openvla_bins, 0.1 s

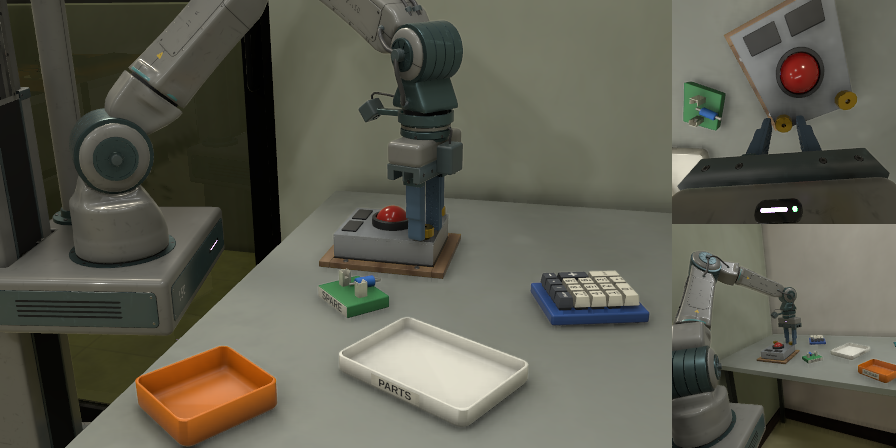R 117 2 992, 3 94 33, 58 -29 76, 35. Camera 396, -3 -94 -33

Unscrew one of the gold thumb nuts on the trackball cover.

128 128 128 128 128 128 0
